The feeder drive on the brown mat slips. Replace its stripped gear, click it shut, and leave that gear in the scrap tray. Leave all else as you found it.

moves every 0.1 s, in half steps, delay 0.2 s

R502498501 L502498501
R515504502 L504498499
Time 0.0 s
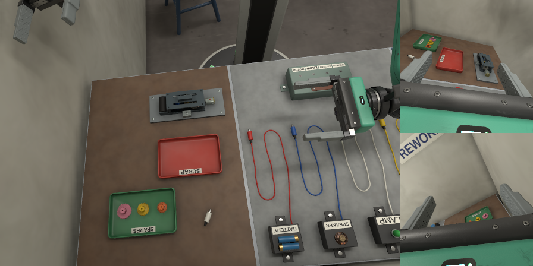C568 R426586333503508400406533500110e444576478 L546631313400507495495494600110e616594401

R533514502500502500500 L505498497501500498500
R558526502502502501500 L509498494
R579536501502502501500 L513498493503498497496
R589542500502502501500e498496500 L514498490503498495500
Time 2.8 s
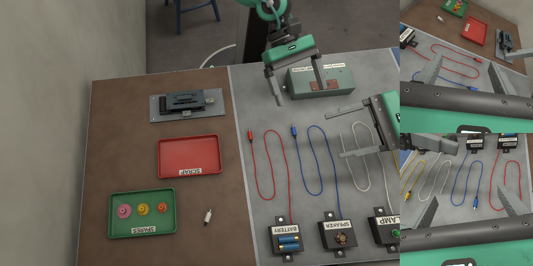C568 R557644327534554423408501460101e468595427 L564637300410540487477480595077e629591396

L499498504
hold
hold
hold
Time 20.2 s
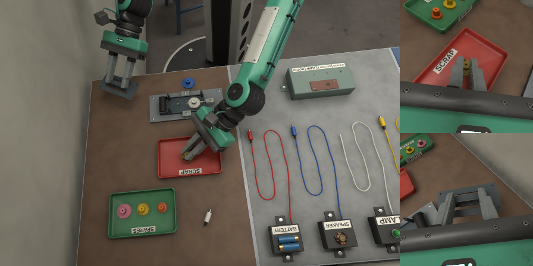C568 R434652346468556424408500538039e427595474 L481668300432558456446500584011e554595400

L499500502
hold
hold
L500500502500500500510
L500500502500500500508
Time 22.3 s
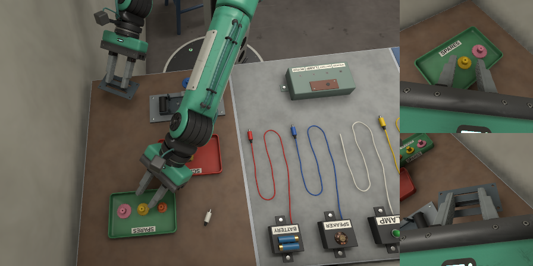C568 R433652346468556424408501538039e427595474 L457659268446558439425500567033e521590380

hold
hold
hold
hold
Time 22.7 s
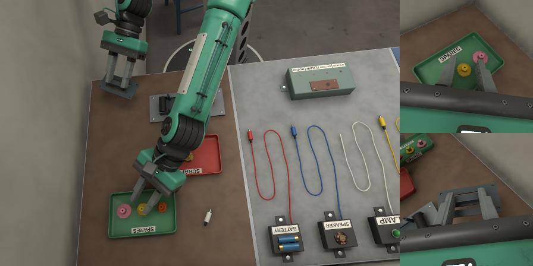C568 R434652347468556424408501538039e427595474 L456659267447559438424500565033e518589379

hold
L502498500
L504498499
hold
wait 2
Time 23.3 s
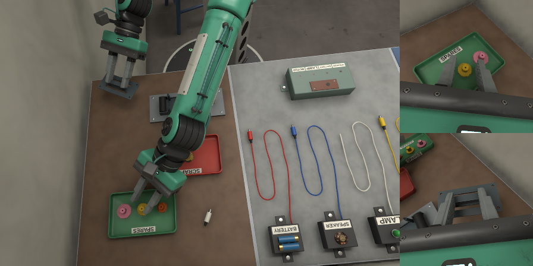C568 R433652346468556424408501538039e427595474 L456659267447559438424501565033e518589379

L493508498500500500492
L488518493500500500486
L488524493
L491526496
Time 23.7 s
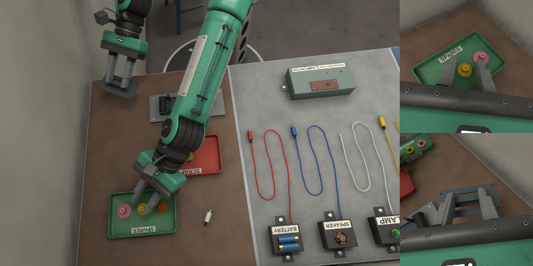C568 R433652347468556424408501538039e427595474 L455661266447559438424501565019e518588376

L494526500500500502500
L498524500
L502518501
L502512501
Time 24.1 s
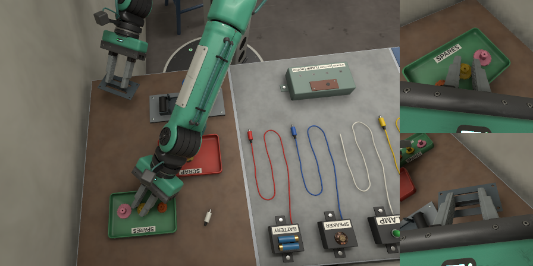C568 R433652346468556424408501538039e427595474 L453668265447558439424500565019e520586369

hold
hold
hold
L500496502500500500489
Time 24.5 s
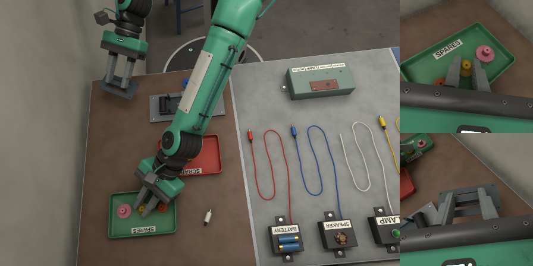C568 R434652346468556424408501538039e427595474 L454670265447558439424500565019e521586366

hold
hold
hold
L500496502500500500496
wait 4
L501496504
hold
L501496504
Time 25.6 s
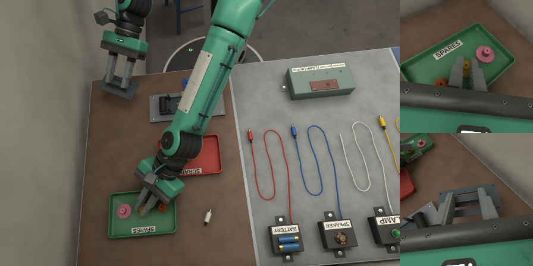C568 R434652346468556424408501538039e427595474 L454669265447559439424500565011e521586366

hold
hold
L500474502
L503452503
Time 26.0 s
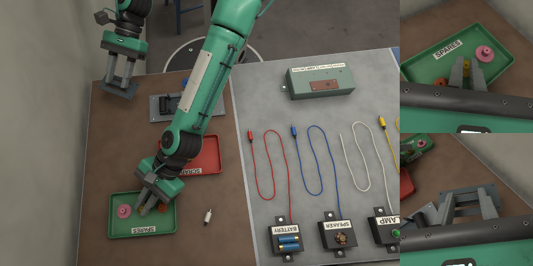C568 R434652346468556424408501538039e427595474 L454669265447559439424500565011e521586367

L507430513500502500500e489518563
L511420526498504499500e497520571
L522442556498512499500
L531472589500522500500
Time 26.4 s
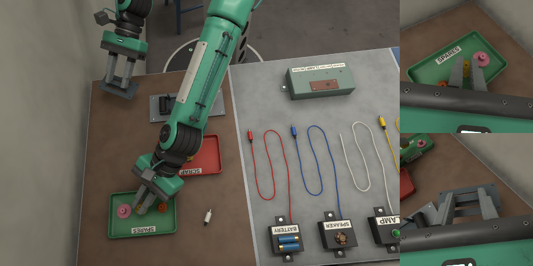C568 R433652346468556424408501538039e427595474 L454658266446559439425500566011e519589380

L535490607500528502500
L536496609499530502500
L534500611499530502500e595512557
L534500611500530502500e594506555
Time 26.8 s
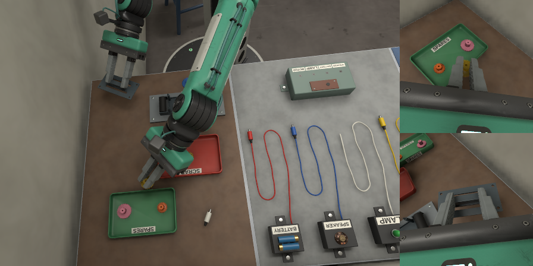C568 R434652346468556424408501538039e427595474 L461653285438559448436500577011e533594397

L534500611500530500500e587500552
L536500611500528500500e585496551
L536500611500528502500
L536500611500528502500
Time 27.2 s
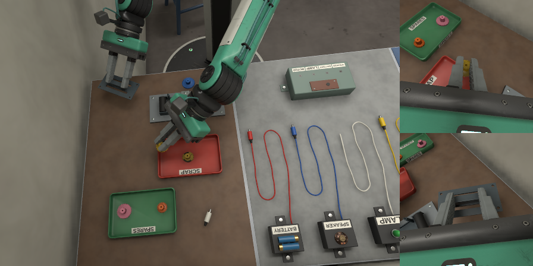C568 R434652346468556424408501538039e427595474 L468653308429559462453501589011e552595409

L538500608500528500500
L534502603500526500500
L528514579500520500500
L518528553500514502500
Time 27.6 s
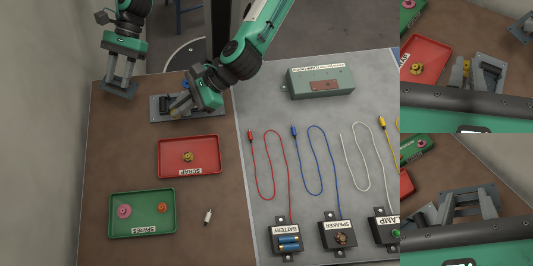C568 R434652346468556424408500538039e427595474 L476653331423559477472501596011e568591419

L508534525
L502530508500502500500
L500516502
L500504502
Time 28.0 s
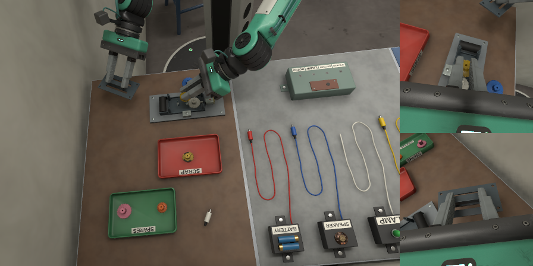C568 R434652346468556424408500538039e427595474 L480659340420558484480500598011e571590420

hold
hold
hold
hold
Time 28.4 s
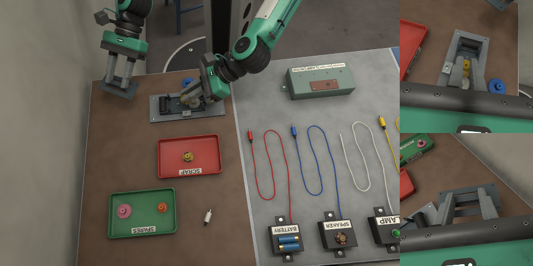C568 R434652346468556424408501538039e427595474 L480660340420558484480500598011e570590420

L498500500
hold
L500500502
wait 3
L500500502
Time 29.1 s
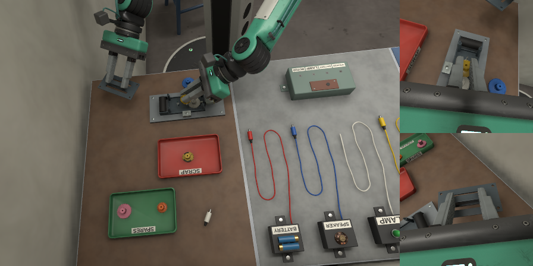C568 R434652346468556424408500538039e427595474 L479660340420558484480500598011e570590420

L500506500
L500508500
L500508502
L500508502
L500510502
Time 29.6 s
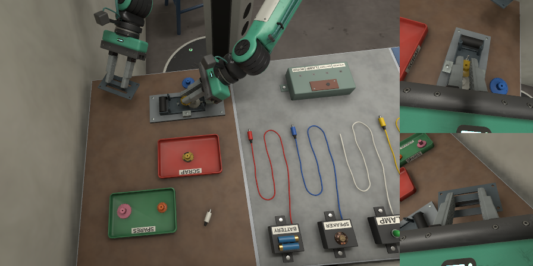C568 R434652346468556424408500538039e427595474 L480662340420558484480500598011e570591419

L500510502
L500510502
L500510502
L500510502
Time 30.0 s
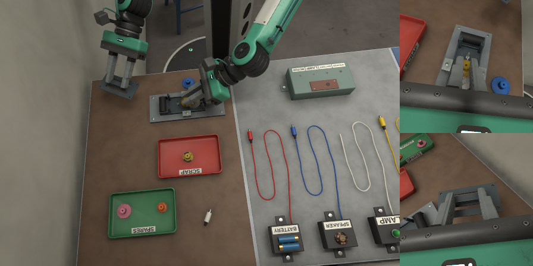C568 R434652346468556424408500538039e427595474 L480664340420558484480500598011e569591419

L500508502
hold
L500500502
hold
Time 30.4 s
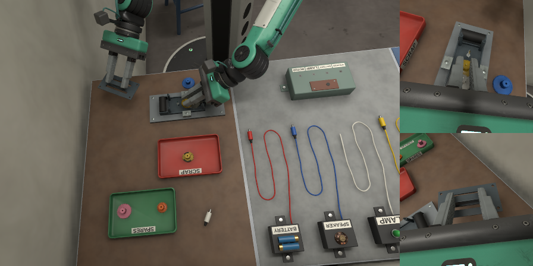C568 R434652346468556424408500538039e427595474 L480666340420558484480500598011e568591418

hold
L500500502500500500510
L500500502500500500508
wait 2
L500488500
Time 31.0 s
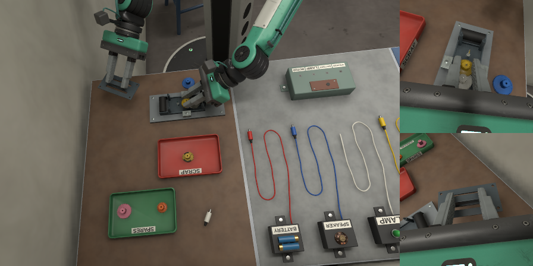C568 R434652346468556424408500538039e427595474 L480666340420558484480500598019e568591418

L504470499
L507458513500504500505
L508458539500510500500
L510474564500516500508
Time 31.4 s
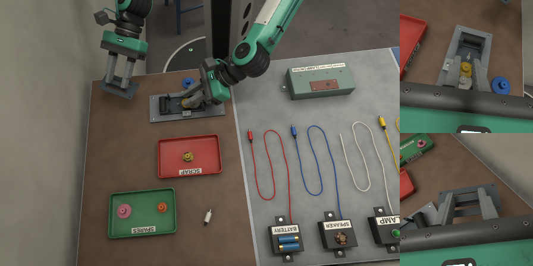C568 R434652346468556424408501538039e427595474 L480661341420558485481500598023e571590419

L514496579499520502500
L513508577499518502503
L509510562500514502500
L505506536500508500500
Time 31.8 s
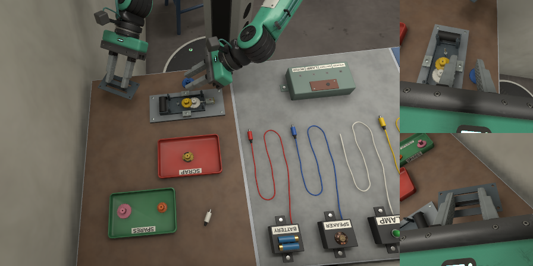C568 R434652346468556424408501538039e427595474 L483659356419558494493500600034e578587425

L502502516500504500500
hold
hold
hold
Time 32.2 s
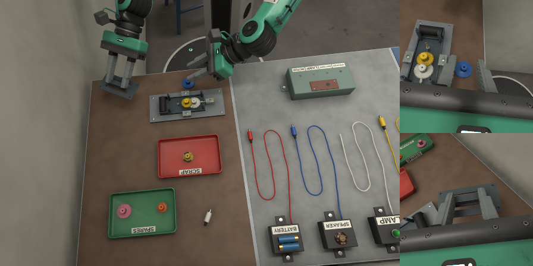C568 R433652346468556424408500538039e427595474 L483660360418558498497500600034e579586426

L494508501500500500491
L486520501500500500485
L484526500
L488526501
L494526501
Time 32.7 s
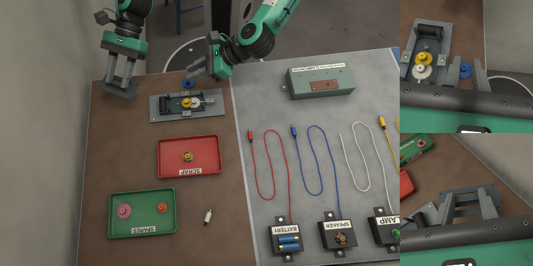C568 R434652346468556424408500538039e427595474 L481663360418557498497500600019e576587425

L498524500
L500520502
L500514502
L500506502
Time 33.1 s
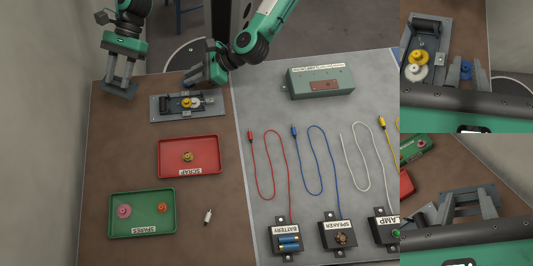C568 R434652346468556424408501538039e427595474 L480669360418557498497500600019e573589424

hold
hold
L500500502500500500489
hold
L500498500
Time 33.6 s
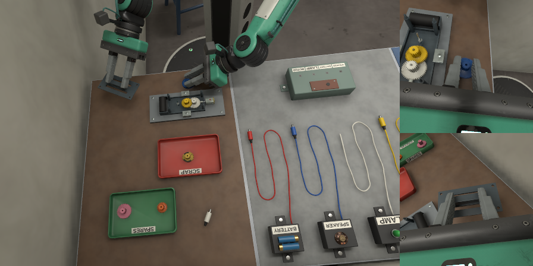C568 R434652346468556424408501538039e427595474 L480670360418558498497500600019e573589423

hold
hold
L500498502500500500497
L500498502500500500497
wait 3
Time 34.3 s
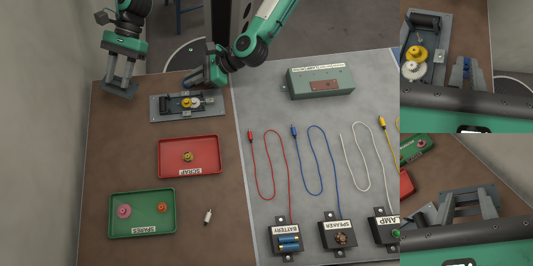C568 R434652346468556424408500538039e427595474 L480670360418558498497500600011e573589423

hold
L504482501
L506464500
L504442499
L499430494
L488436470
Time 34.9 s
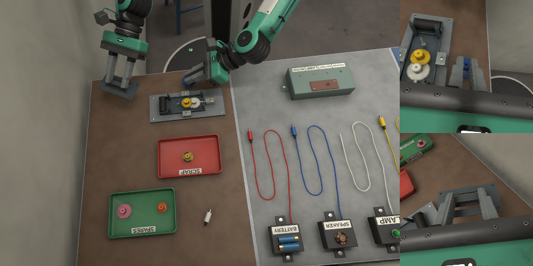C568 R434652346468556424408501538039e427595474 L481665360418558498497500600011e575588424

L478454446
L471474427
L471492425
L477510442
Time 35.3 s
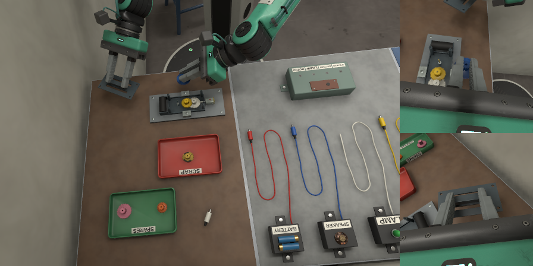C568 R434652346468556424408500538039e427595474 L477653349418558498497500600011e575589418

L485522465
L494526485
L500522498
L500512502
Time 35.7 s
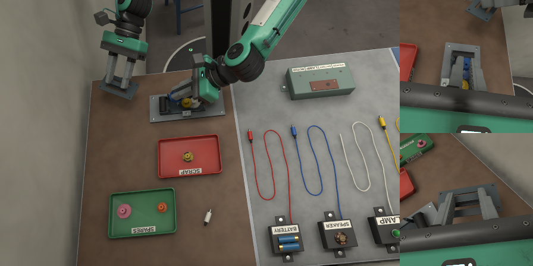C568 R434652346468556424408500538039e427595474 L473657340418557498497500600011e570592410

hold
hold
L500500502
hold
L500502502
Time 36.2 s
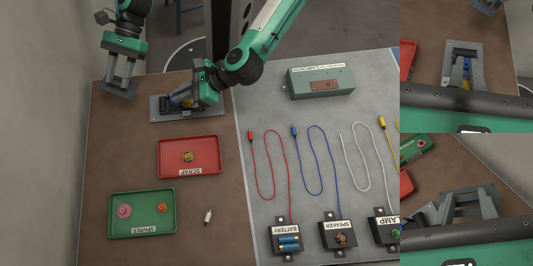C568 R434652346468556424408500538039e427595474 L473659340418558498497500600011e569592410

L500506502
L500508502
L500508502
L500506502
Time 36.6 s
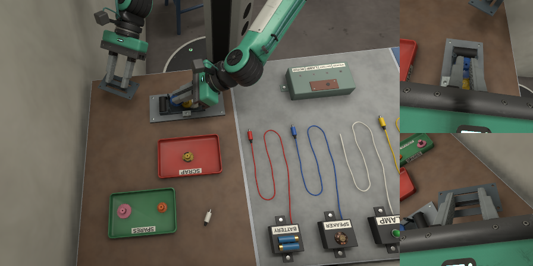C568 R434652346468556424408500538039e427595474 L473661340418558498497500600011e569592410

L500506502
L500508502
L500510502
L500508502
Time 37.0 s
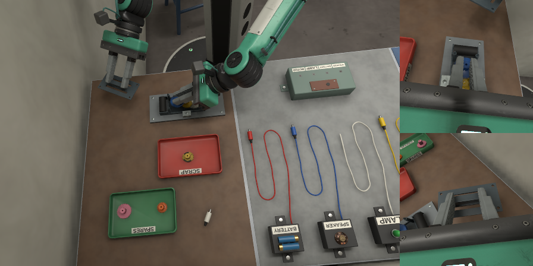C568 R434652346468556424408500538039e427595474 L473662340418558498497500600011e568592409

L500508500
L500508500
L500508502
hold
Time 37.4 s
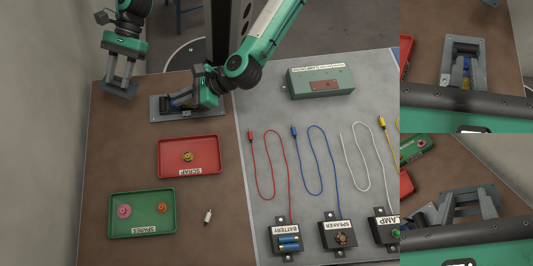C568 R434652346468556424408501538039e427595474 L473665340418558498497500600011e567592409

hold
L500502502500500500510
L500502502500500498508
hold
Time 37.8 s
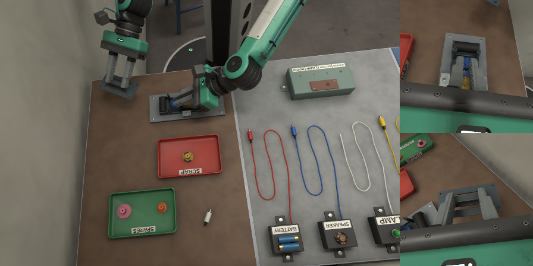C568 R434652346468556424408500538039e427595474 L473665340418557498497500600011e567592409

hold
L500496502
L502478501
L507456502500500500507
L519436510
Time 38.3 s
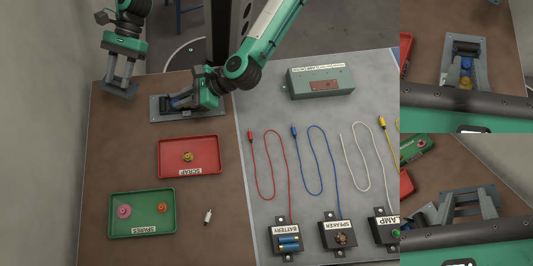C568 R434652346468556424408501538039e427595474 L474665340419558498497500600019e568592409

R504498501500498500500 L534426518500500500516
R524496498500492500500 L553430530
R550496494500486500500 L572440542499500502517
R580496488500476500500 L580446548
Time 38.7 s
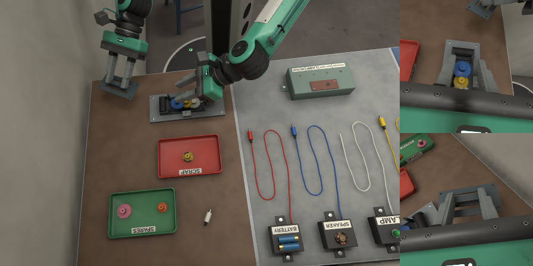C568 R434652346469556423407500537039e427595474 L479651342419558498497500600042e578589415

R599496485500470500500 L582450547500500500514
R607496483500468500500 L577452544
R612498484500466500500e510500473 L572454542500502500507
R610496485500464500500 L556464533
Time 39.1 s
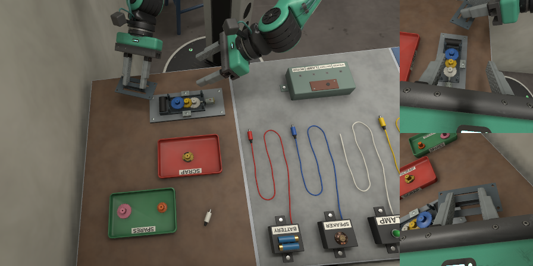C568 R452651343483556419402500520039e428595470 L496640351419558497497500600073e594579426

R606498488500466500500 L539476523500500502500
R581510492500474500500 L517488512
R552520493500484498500 L505494505
R524528498500492498500
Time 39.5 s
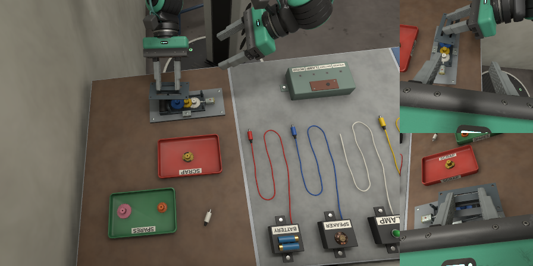C568 R475651340503556417400500496039e430595462 L506633357418558498497500600080e601572431

R506526500
R499516504
hold
hold
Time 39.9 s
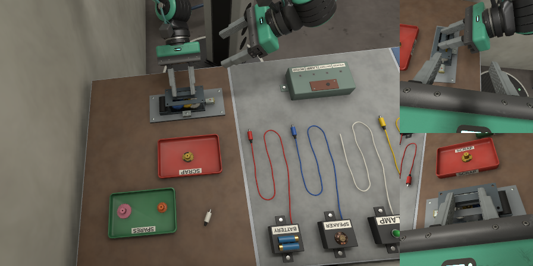C568 R480657339508556418400500491039e433595460 L507633357418557498497500600080e601572431

R499498502
hold
hold
hold
R498498500
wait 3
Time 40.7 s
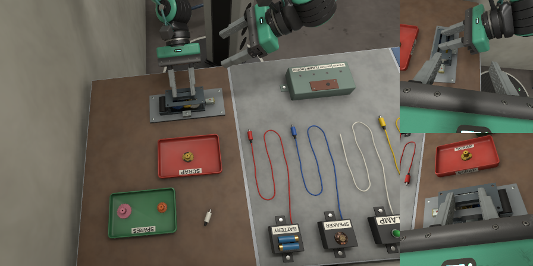C568 R480657339508556418400500491039e432595460 L507633357418557498497500600080e601572431

R499504504
R499510504
R499512502
R500512502
R500512502
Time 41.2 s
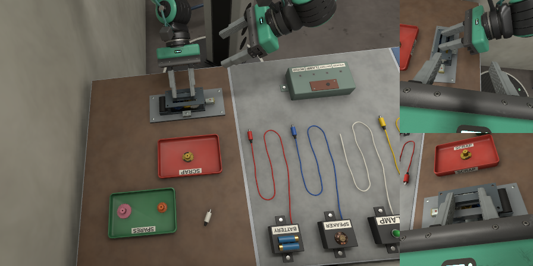C568 R480659339508556418400500491039e433595460 L507633357418557498497500600080e601572431

R499514502
R499518504
R499524504 L499500502
hold
